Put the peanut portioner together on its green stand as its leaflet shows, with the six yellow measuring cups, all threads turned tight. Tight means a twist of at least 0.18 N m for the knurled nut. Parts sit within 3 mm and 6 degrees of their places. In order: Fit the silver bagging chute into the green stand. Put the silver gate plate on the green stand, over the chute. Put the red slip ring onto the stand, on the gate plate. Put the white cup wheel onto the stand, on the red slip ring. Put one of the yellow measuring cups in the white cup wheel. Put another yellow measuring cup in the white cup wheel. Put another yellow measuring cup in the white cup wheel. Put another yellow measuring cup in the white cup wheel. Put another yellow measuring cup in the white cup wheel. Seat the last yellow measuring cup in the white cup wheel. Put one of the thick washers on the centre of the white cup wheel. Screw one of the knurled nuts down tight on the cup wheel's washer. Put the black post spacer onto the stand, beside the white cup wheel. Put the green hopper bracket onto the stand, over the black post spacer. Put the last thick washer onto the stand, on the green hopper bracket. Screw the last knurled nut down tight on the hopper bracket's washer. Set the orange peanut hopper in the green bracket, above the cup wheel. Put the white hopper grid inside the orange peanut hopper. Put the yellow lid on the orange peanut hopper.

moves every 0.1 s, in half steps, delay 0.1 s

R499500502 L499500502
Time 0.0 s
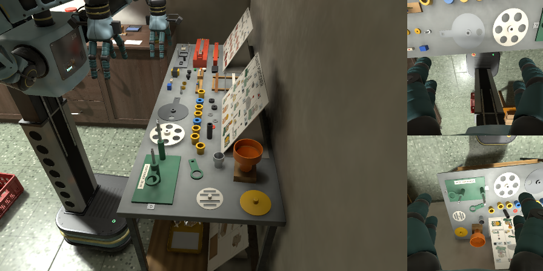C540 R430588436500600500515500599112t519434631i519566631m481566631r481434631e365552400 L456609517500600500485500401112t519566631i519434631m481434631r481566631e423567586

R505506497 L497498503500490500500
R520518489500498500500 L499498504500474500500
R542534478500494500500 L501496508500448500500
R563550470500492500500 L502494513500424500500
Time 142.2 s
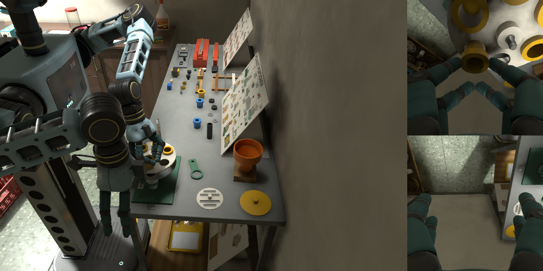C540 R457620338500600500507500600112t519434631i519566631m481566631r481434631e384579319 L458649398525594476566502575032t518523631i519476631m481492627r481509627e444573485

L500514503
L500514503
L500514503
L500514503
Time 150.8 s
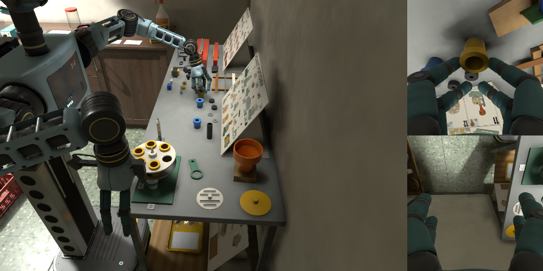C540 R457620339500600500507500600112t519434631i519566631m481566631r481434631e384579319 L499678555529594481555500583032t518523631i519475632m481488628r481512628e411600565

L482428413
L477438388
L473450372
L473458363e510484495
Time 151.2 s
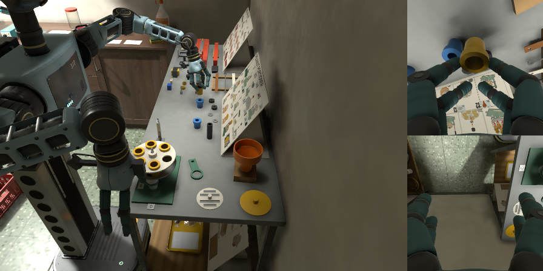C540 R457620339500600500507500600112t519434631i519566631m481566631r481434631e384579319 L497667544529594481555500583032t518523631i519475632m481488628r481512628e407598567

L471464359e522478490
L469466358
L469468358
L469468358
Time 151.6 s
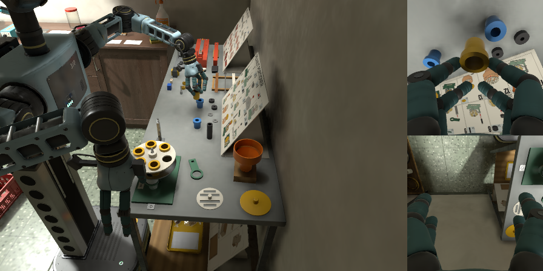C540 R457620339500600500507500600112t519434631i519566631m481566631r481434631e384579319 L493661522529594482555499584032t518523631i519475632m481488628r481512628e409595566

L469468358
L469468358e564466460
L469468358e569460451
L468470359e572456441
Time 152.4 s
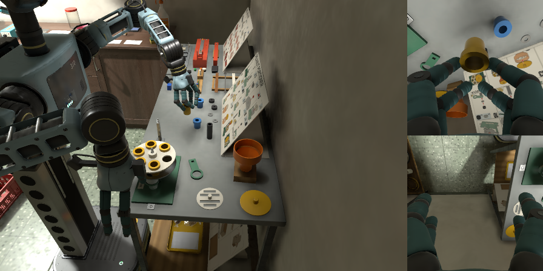C540 R457620338500600500507500600112t519434631i519566631m481566631r481434631e384579319 L485651478529594482555499584032t518523631i519475632m481488628r481512628e429584552

L470468360e563462399
L470468360
L470468360
L470468360
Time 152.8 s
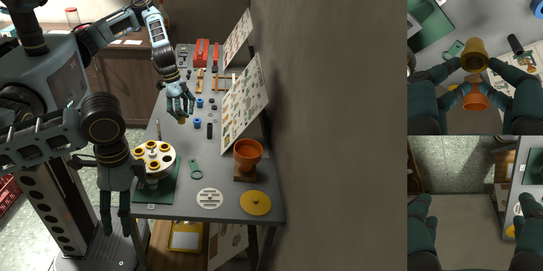C540 R457620338500600500507500600112t519434631i519566631m481566631r481434631e384579319 L480647456529594482555499584032t518523631i519475632m481488628r481512628e440578536

L470468360
L470468360
L470470360e517484370
L470474360
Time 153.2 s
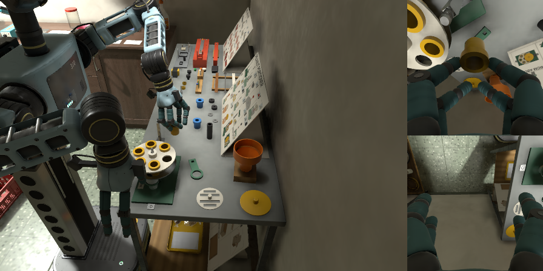C540 R457620338500600500507500600112t519434631i519566631m481566631r481434631e384579319 L476642433528594482555499584032t518523631i519475632m481488628r481512628e446575517

L470486363
L474500374
L479518405
L486530440
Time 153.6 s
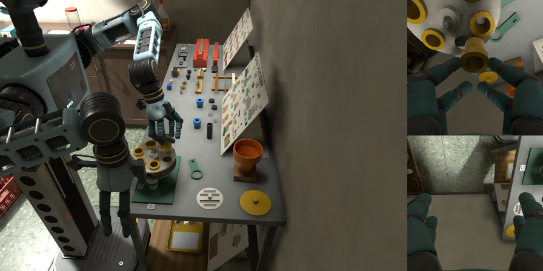C540 R457620338500600500507500600112t519434631i519566631m481566631r481434631e384579319 L472639412528594482555499583032t518523631i519475632m481488628r481512628e447574497

L492526472
L498516490
L498506499
hold
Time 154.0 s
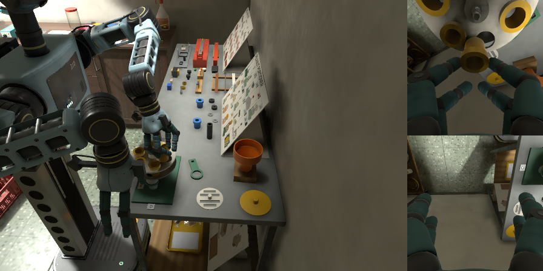C540 R457620338500600500507500600112t519434631i519566631m481566631r481434631e384579319 L470643404528594481555500583032t518523631i519475632m481488628r481512628e447576489

hold
hold
hold
hold
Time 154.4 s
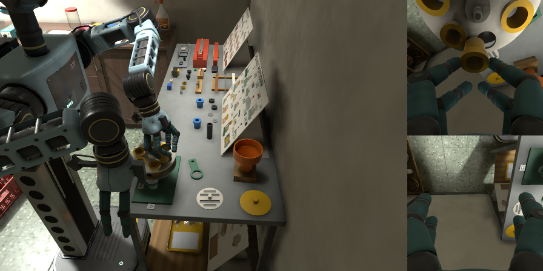C540 R457620338500600500507500600112t519434631i519566631m481566631r481434631e384579319 L470644403529594481555500583032t518523631i519475632m481488628r481512628e447576489

L498498506
hold
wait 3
L500502506
L502504507
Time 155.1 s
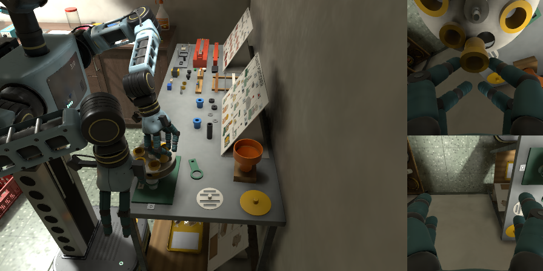C540 R457620338500600500507500600112t519434631i519566631m481566631r481434631e384579319 L470644404529594481555500583032t518523631i519475632m481488628r481512628e447576489

L504508511
L504508511
L504510511
L503508508
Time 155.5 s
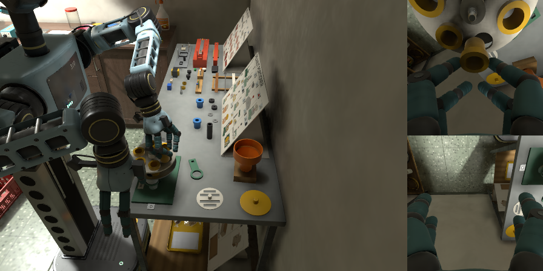C540 R457620338500600500507500600112t519434631i519566631m481566631r481434631e384579319 L471645405529594481555500583032t518523631i519475632m481488628r481512628e447577490

L502508507
L499508504
L499510504
L497510503
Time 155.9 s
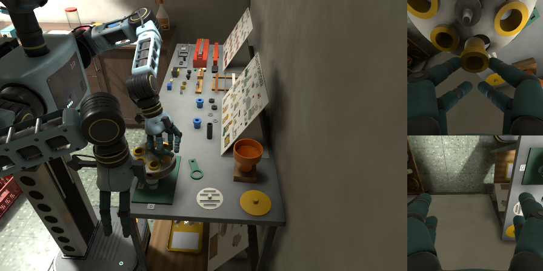C540 R457620338500600500507500600112t519434631i519566631m481566631r481434631e384580319 L472646405528594481555500583032t518523631i519475632m481488628r481512628e448577490

L497512503
L497498503
L499498504
hold
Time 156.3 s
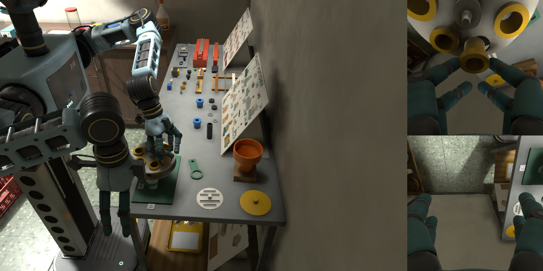C540 R457620338500600500507500600112t519434631i519566631m481566631r481434631e384579319 L472647406529594481555500583032t518523631i519475631m481488628r481512628e448578490

hold
hold
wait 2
L499500502497500500500
hold
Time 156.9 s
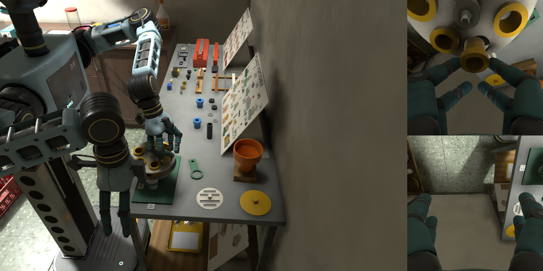C540 R457620338500600500507500600112t519434631i519566631m481566631r481434631e384579319 L472647406528594481555500583032t518523631i519475631m481488628r481512628e448578491

hold
L497500503
L496502502
L496502499
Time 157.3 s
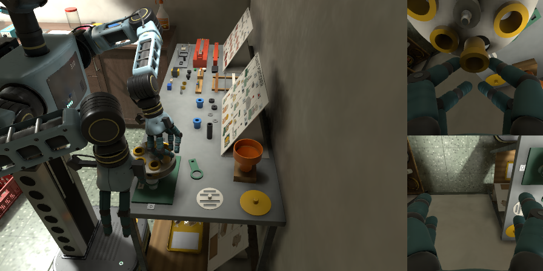C540 R457620338500600500507500600112t519434631i519566631m481566631r481434631e384579319 L472647406528594480555501583032t518523631i519475631m481488628r481512628e448578491

hold
L500502500
L499502502
L499504502
L499508502
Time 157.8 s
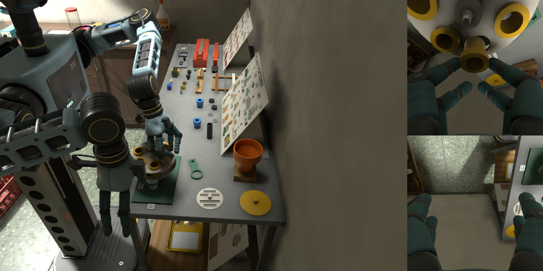C540 R457620338500600500507500600112t519434631i519566631m481566631r481434631e384579319 L472647405528594480555501583032t518523631i519475631m481488628r481512628e448578491

L499510502
L497514500
L499498502
L499498504
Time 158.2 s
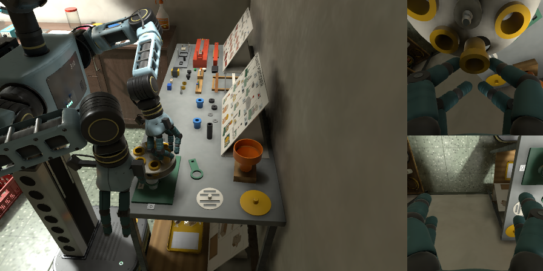C540 R457620338500600500507500600112t519434631i519566631m481566631r481434631e384579319 L472647405528594480555501583032t518523631i519476631m481488628r481512628e448578491

L499496504
hold
hold
hold
hold
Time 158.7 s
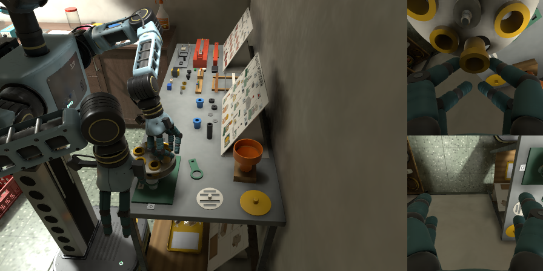C540 R457620338500600500507500600112t519434631i519566631m481566631r481434631e384579319 L472647406528594480555501583031t518523631i519476631m481488628r481512628e448578491

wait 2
L496500502
L495500503
hold
L495500503
L496500502
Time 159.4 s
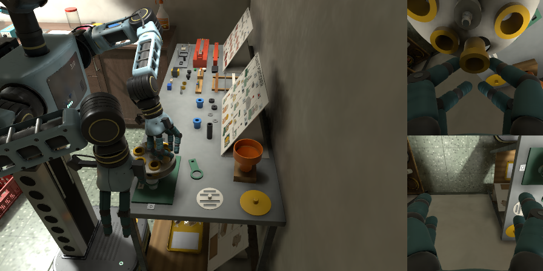C540 R457620338500600500507500600112t519434631i519566631m481566631r481434631e384579319 L471647406528594480555501583031t518523631i519476631m481488628r481512628e448578491

L497500500
L498502499
L500502500
L502502501
L500502503
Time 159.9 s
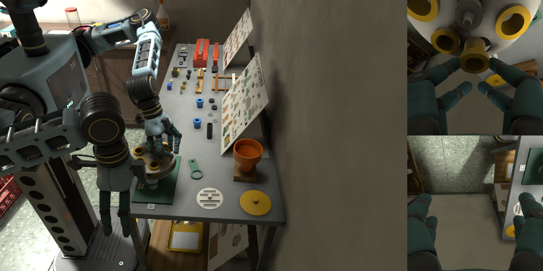C540 R457620338500600500507500600112t519434631i519566631m481566631r481434631e384579319 L471647405528594480555501583031t518523631i519476631m481488628r481512628e448578491

L500504503
L497508503
L497510503
L497514500
L499498504
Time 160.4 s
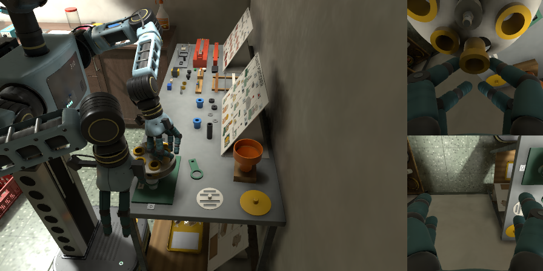C540 R457620338500600500507500600112t519434631i519566631m481566631r481434631e384579319 L471648405528594480555501583031t518523631i519476631m481488628r481512628e448578491

hold
hold
hold
hold
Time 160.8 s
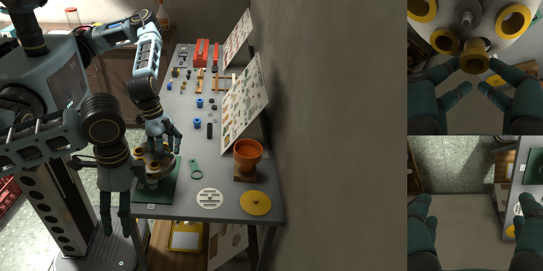C540 R457620338500600500507500600112t519434631i519566631m481566631r481434631e384579319 L471648406528594480555501583031t518523631i519476631m481488628r481512628e448578491

hold
L499500502
L499500502501500498500
hold
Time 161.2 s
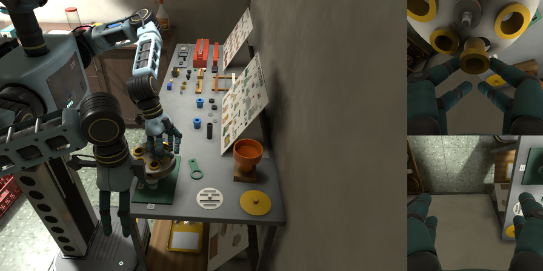C540 R457620338500600500507500600112t519434631i519566631m481566631r481434631e384579319 L471647406528594480555501583031t518523631i519476631m481488628r481512628e448578491

L497500503
hold
hold
L496502502
L497502500
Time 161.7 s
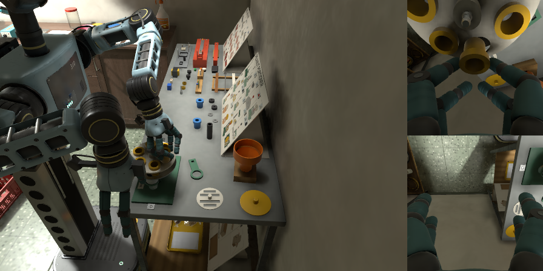C540 R457620338500600500507500600112t519434631i519566631m481566631r481434631e384579319 L471648406529594481555500583031t518523631i519476631m481488628r481512628e448578491

hold
L500500500
hold
L502502501
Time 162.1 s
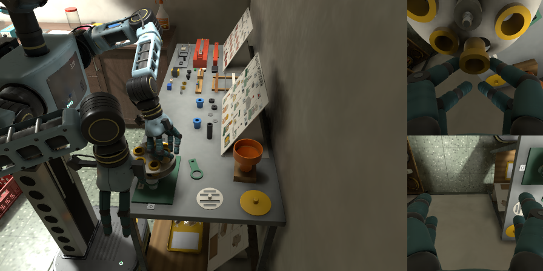C540 R457620338500600500507500600112t519434631i519566631m481566631r481434631e384579319 L471648405529594481555500583031t518523631i519476631m481488628r481512628e448578490

L500502503
L499504504
L496506505
L496508502
L496512502
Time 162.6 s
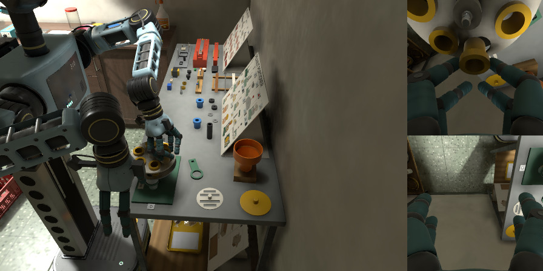C540 R457620338500600500507500600112t519434631i519566631m481566631r481434631e384579319 L472648405529594481555500583031t518523631i519476631m481488628r481512628e448578490

L499498504
L499498504
hold
hold
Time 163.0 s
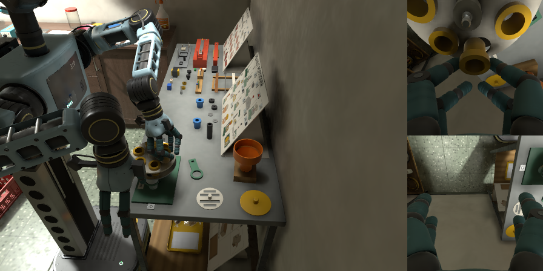C540 R457620338500600500507500600112t519434631i519566631m481566631r481434631e384579319 L472648405529594481555500583031t518523631i519476631m481488628r481512628e448578491

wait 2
L499490504
L499480504
L497472503
L497472503
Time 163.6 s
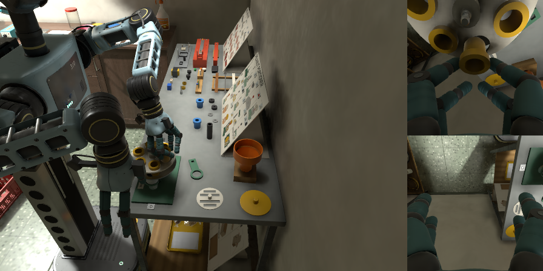C540 R457620338500600500507500600112t519434631i519566631m481566631r481434631e384579319 L472646406529594481555500583031t518523631i519476631m481488628r481512628e448578491

L497478503
hold
hold
hold
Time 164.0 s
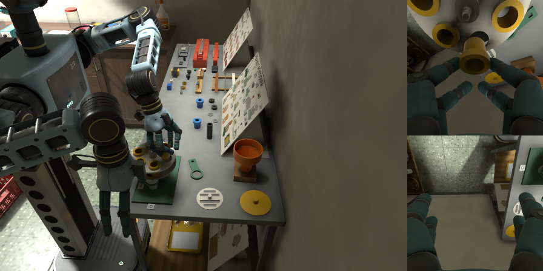C540 R457620338500600500507500600112t519434631i519566631m481566631r481434631e384580319 L472643406529594481555500583031t518523631i519476631m481488628r481512628e447577491

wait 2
L497504500500500497500
L497508500498500496500
L498512499
L498514499497500495500
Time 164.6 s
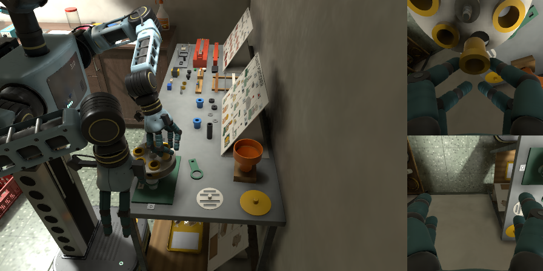C540 R457620338500600500507500600112t519434631i519566631m481566631r481434631e384579319 L472644406530593480555500583031t518523631i519476631m481488628r481512628e447577491

L498516499
L497514500498500496500
L497512500
L497510500
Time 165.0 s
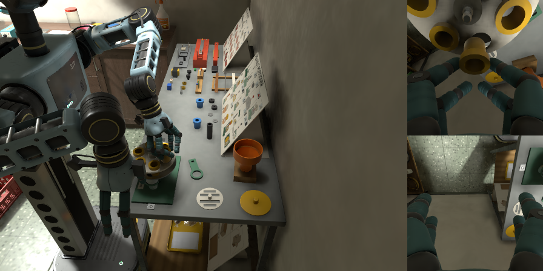C540 R457620338500600500507500600112t519434631i519566631m481566631r481434631e384579319 L472647405532593479555499583031t518523631i519476631m481488628r481512628e448577491

L497510503498500499500
L497510503
L499512504
L497498503
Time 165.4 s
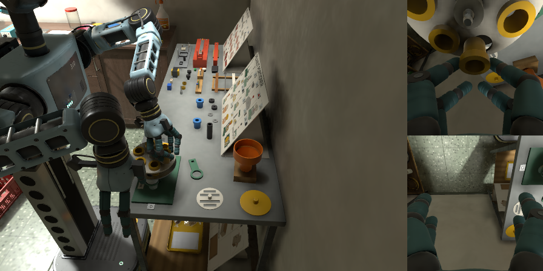C540 R457620338500600500507500600112t519434631i519566631m481566631r481434631e384579319 L472648405532592479555500583031t518523631i519476631m481488628r481512628e448578491

L499498504
hold
hold
hold
hold
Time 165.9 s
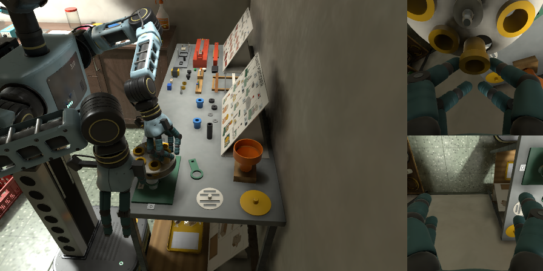C540 R457620338500600500507500600112t519434631i519566631m481566631r481434631e384579319 L472648405532592479555500583031t518523631i519476631m481488628r481512628e448578491

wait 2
L499500504
L499500504501502498500
L497502503
hold
L497502500500500500500
hold
